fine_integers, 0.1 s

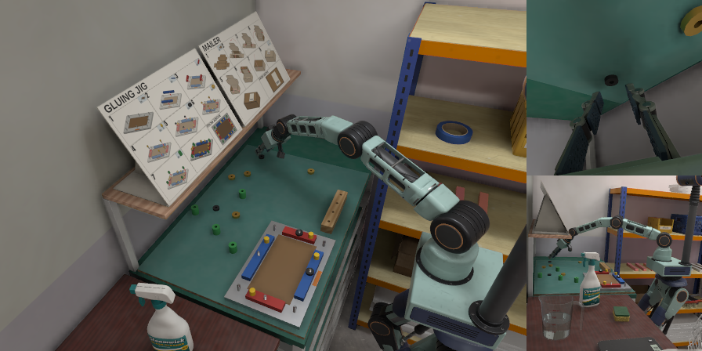R 781 -427 67, 54 -35 -76, 55 83 0, 42. Base. Camera 186 829 1010, 34 -71 -62, -91 -41 -3
78058,-42690,6659,7105,23528,-2563,4177,0,0,0

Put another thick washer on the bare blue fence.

78719,-43155,4976,7105,23526,-2568,4177,-4,19,0
